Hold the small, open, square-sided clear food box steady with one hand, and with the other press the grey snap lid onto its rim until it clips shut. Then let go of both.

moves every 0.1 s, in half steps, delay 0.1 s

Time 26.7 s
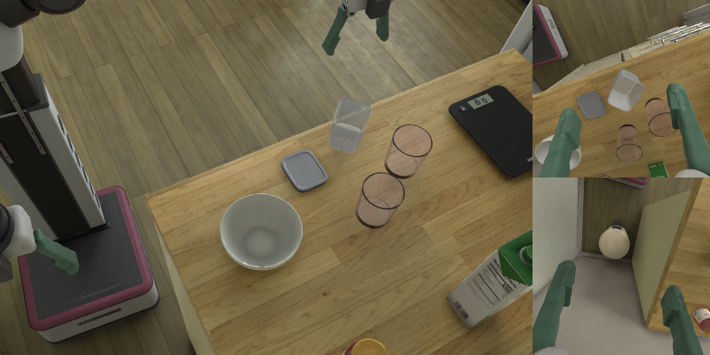C557 R431653309500600500592500538100e378613335 L549666433500600500592500538100e489618447

hold
L500508496500492498500
L505520488498480496500
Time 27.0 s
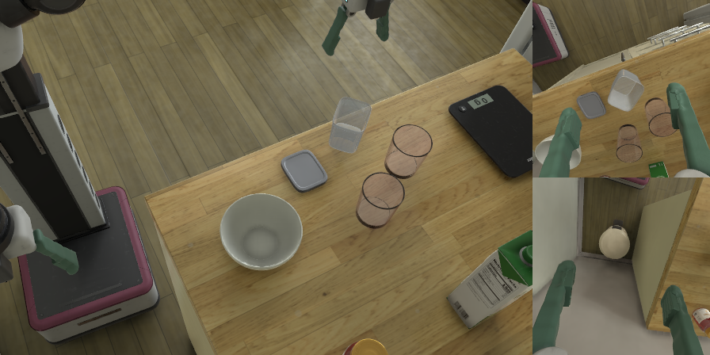C557 R431653309500600500592500538100e378612335 L549667432501600500592499540100e488617447

L508536479497466494500
L513552469495454489500
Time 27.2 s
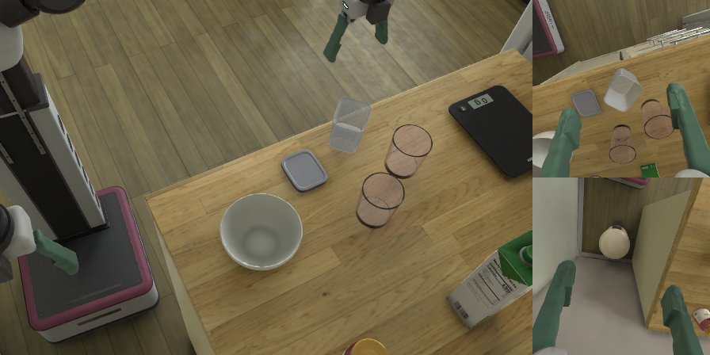C557 R431653309500600500592500538100e378612335 L550671430503600499586498551100e489619448

L513558467493446487500
L509558467489444485500
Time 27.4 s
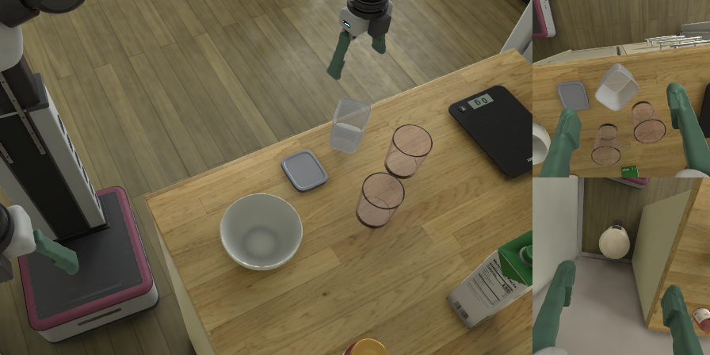C557 R431653309500600500592500538100e378612335 L552677426508600498574495568100e488622449

L507556469488446483500
L503552472484450484500
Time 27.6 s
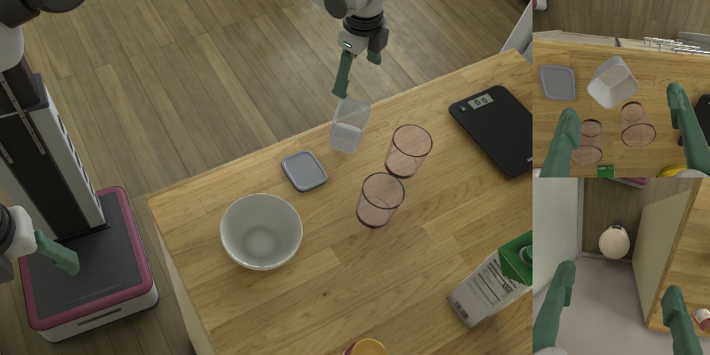C557 R431653309500600500592500538100e378612335 L552684423515599496558494581100e488622451

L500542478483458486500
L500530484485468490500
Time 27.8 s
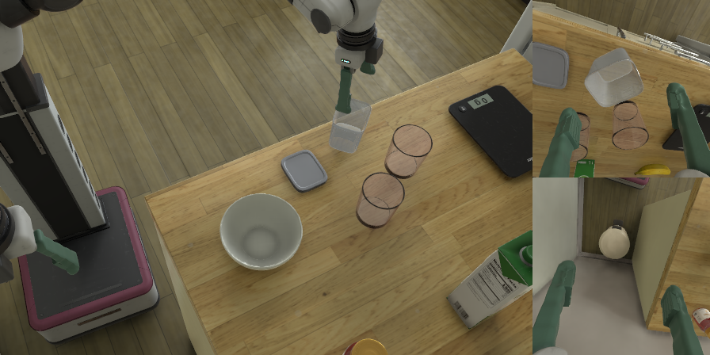C557 R431653309500600500592500538100e378612335 L552690420522597493541498591100e487622453

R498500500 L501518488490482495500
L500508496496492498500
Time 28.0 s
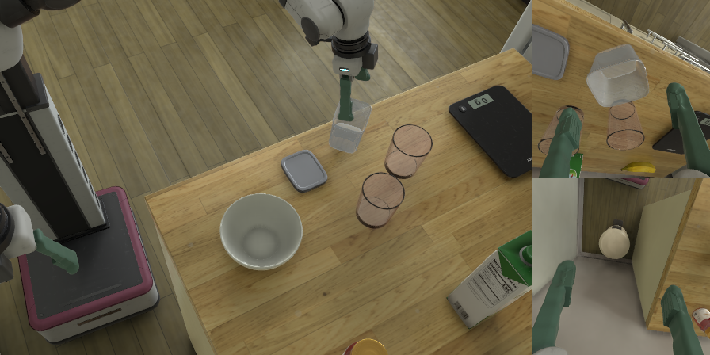C557 R431653309500600500592500538100e378612335 L552691419524597491536500593100e487622454

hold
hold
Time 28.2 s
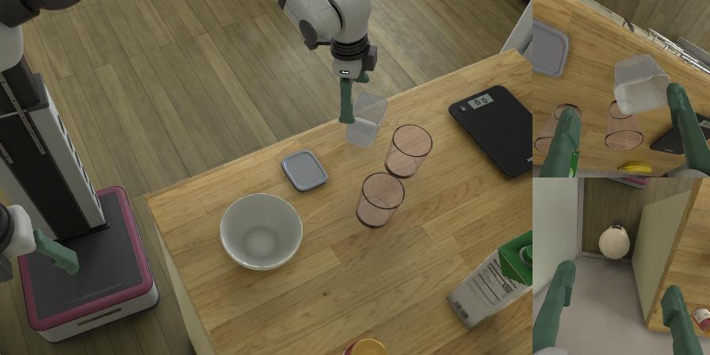C557 R431653309500600500592500538100e378613335 L553691419524597491535500594100e487622454

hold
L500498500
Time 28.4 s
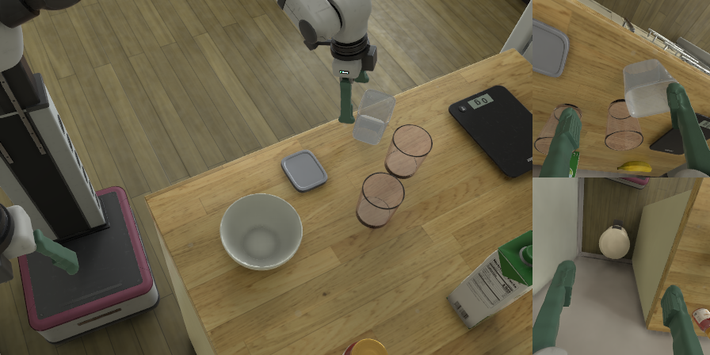C557 R431653309500600500592500538100e378613334 L552691419524597491535500594100e487622454

L504498500500502498500
L525498513497502492500
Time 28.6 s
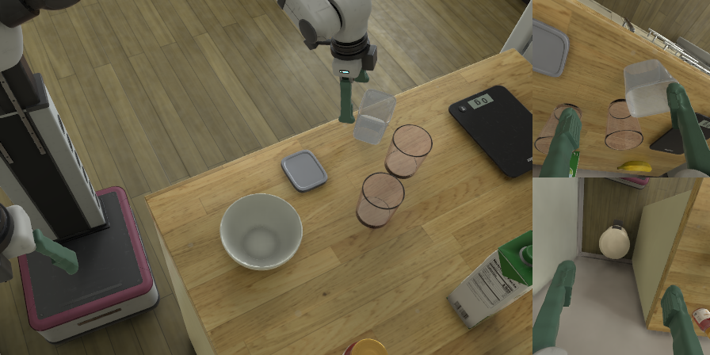C557 R431653309500600500592500538100e378613334 L553691419525597491535500594100e487622454

L548498523494502483500
L559498528492502479500
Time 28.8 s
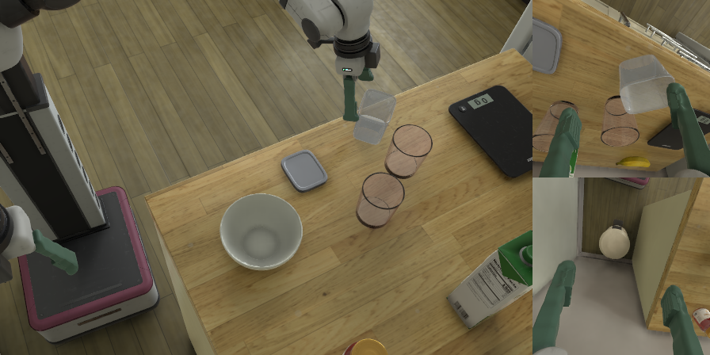C557 R431653308500600500592500538100e378613334 L558691422530595488536500593100e487624455

L557498528492502479500
L534500518495500485500
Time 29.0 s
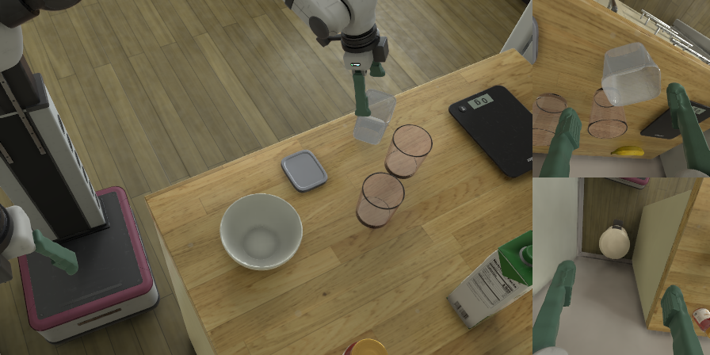C557 R431653309500600500592500538100e378613334 L565691425538591485537500593100e487627455

L512500505499500494500
L500498500
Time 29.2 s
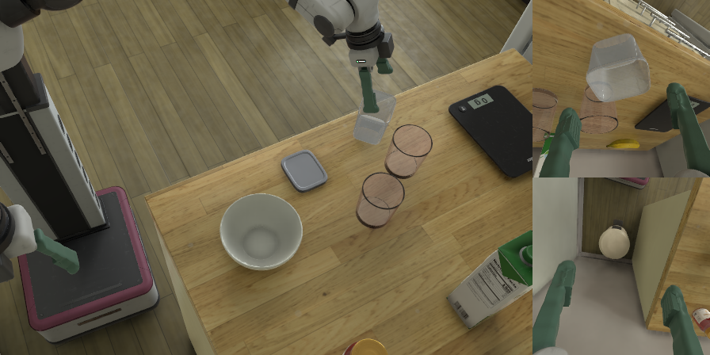C557 R431653309500600500592500538100e378613334 L566691426539591484537500593100e487628455

hold
L500502500
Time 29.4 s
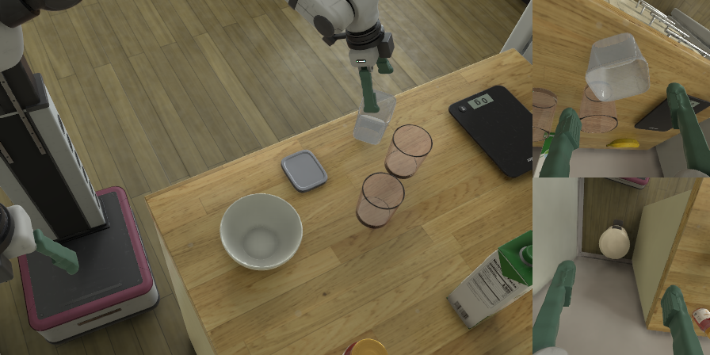C557 R431653308500600500592500538100e378613334 L566691425539591484537500593100e487628455

L504518500
L508536499
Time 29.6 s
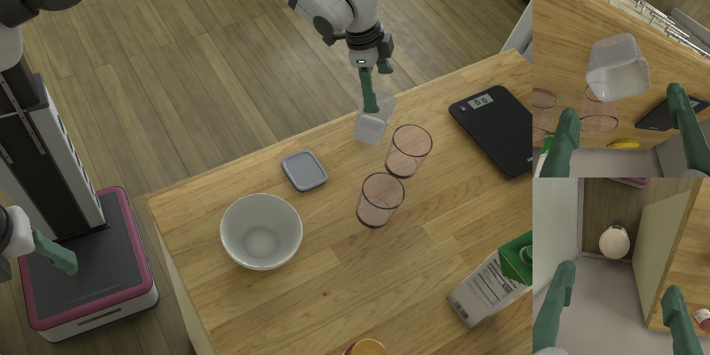C557 R431653309500600500592500538100e378613334 L566692425539591484537500593100e487630455

L512550497
L513558495
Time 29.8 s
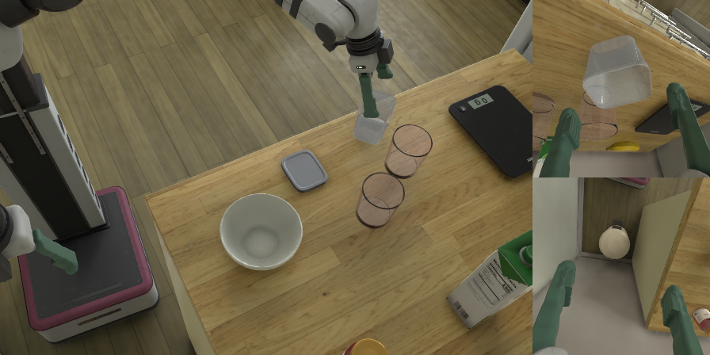C557 R431653309500600500592500538100e378613334 L567698425539591484537500593100e487638453

L509550495
L505532494500498498482
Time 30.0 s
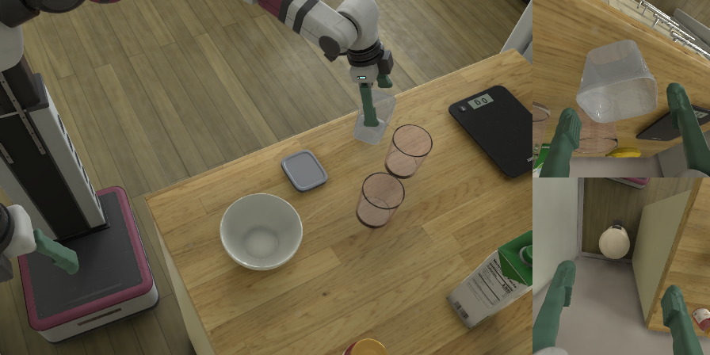C557 R431653309500600500592500538100e378613334 L569704425539591484537500593100e487644450

L502516498
hold
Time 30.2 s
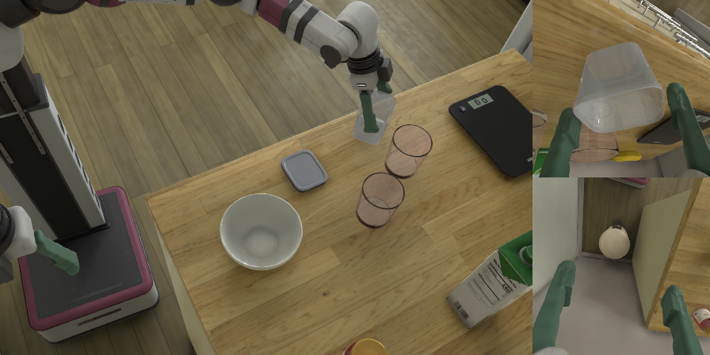C557 R431653308500600500592500538100e378613334 L569706424539591485536500593100e487647448

hold
hold
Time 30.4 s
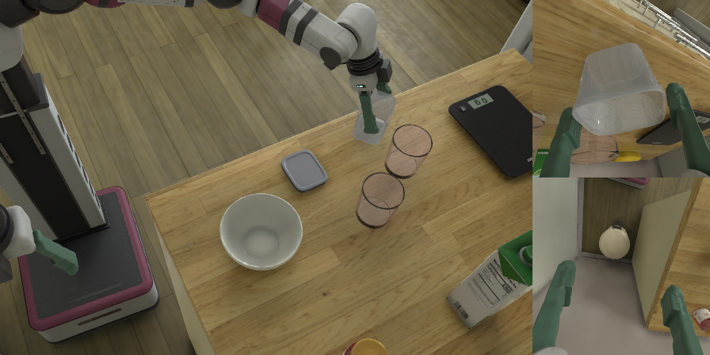C557 R431653309500600500592500538100e378613334 L569706424540590485536500593092e487647448

hold
hold
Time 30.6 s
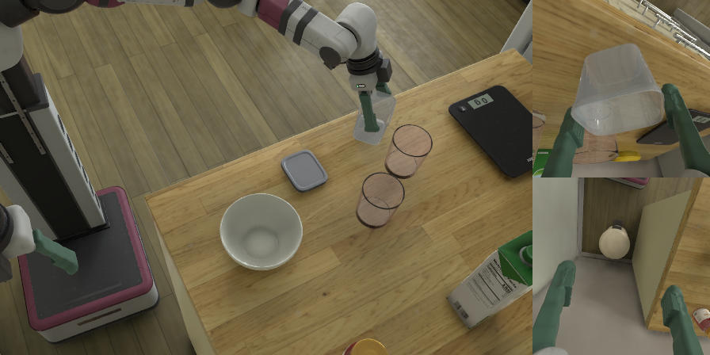C557 R431653309500600500592500538100e378613334 L569706424540590485536500593089e487647448

hold
L500498500500500500492
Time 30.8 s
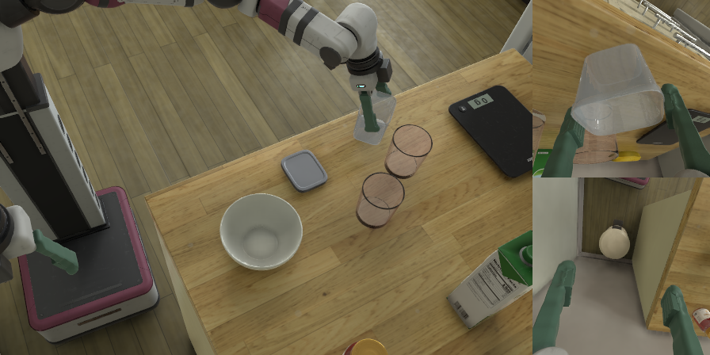C557 R431653309500600500592500538100e378613334 L569706424540591485536500593088e487647448

hold
R500500500502502498500 L498494500
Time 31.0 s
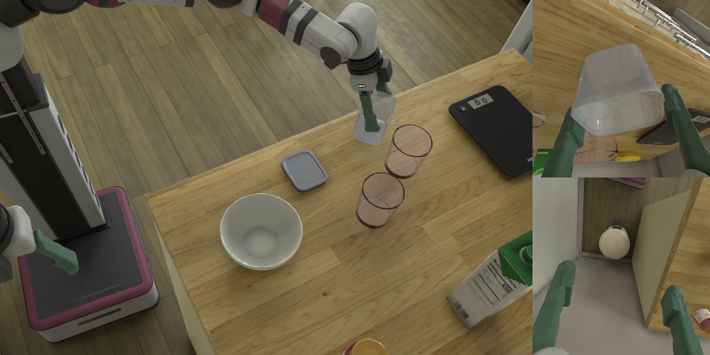C557 R431653309500600500592500538100e378613334 L569706424540591485536500593088e487647448

R502504504509508495500 L498474500
R503508508515518491500 L494448497502504502500
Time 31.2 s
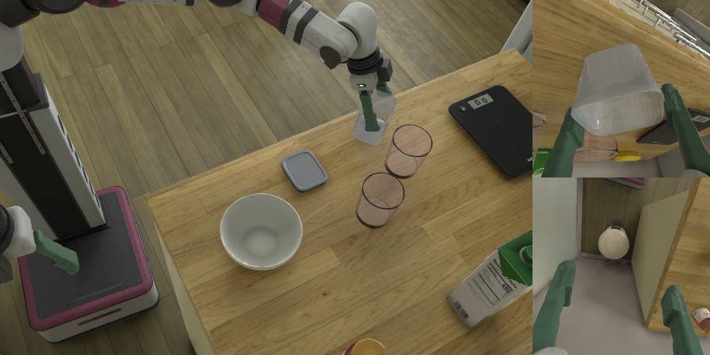C557 R431653309502600503593497536100e378613334 L569703424540590485536500593088e487645449

R505514513525530487500 L468430477507516509500
R507516515536538484500 L442426454510528517504
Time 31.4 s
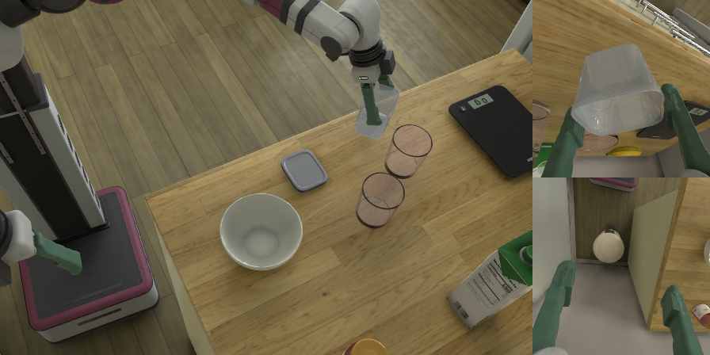C557 R432655311507599511596490525100e377615332 L567696422537592485541499591088e488637452

R509518515540542482500 L425440432510538521500
R511518515542542482500 L418456417508546521500
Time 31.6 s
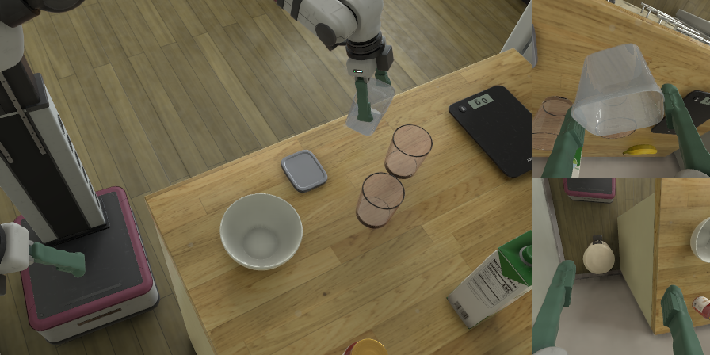C557 R433657313516596524598481507100e375618330 L559689416528595484553498585088e488629452

R513518515546542485500 L415470411504548519500
R515518516546540487500 L413476411500550516500
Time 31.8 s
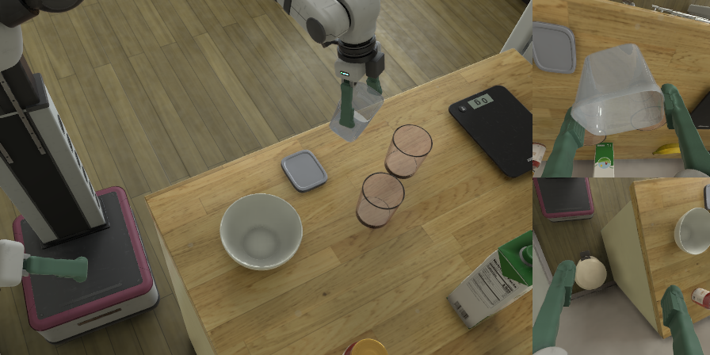C557 R434659314527589536596476488100e372624327 L550686406519597483567500574088e488626451

R514516518546540487500 L410478413497550514500
R514514518548540487500 L410480415493550513500
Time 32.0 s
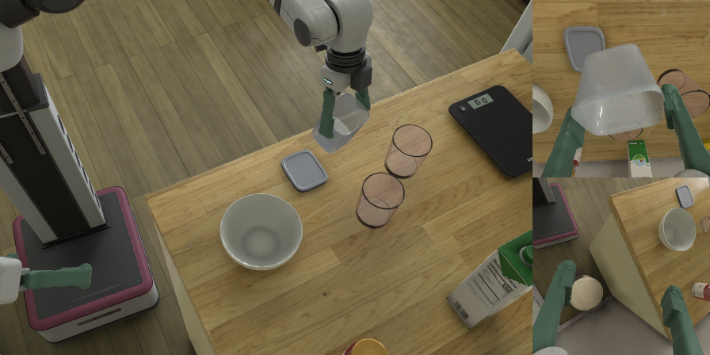C557 R436661316537580546592475469100e370631326 L540683396511597479580504560088e488623450

R513514515549540489500 L406480414491550513500
R511514513549538489500 L404480416489552511500
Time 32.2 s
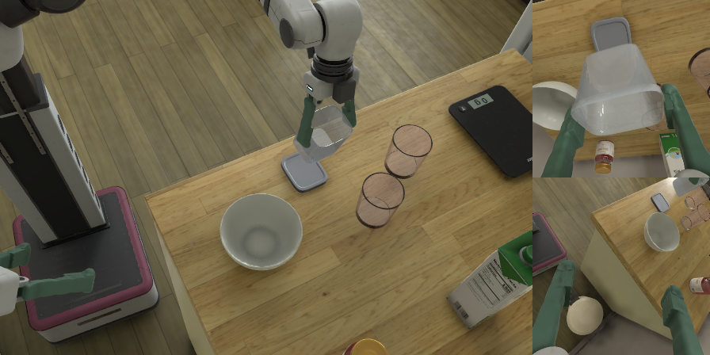C557 R438662318551566555582481447100e367639325 L527681385500597475591510540088e489624448

R511514513547538489500 L406480418487552509500
R509512513545536491500 L404480418483550508500
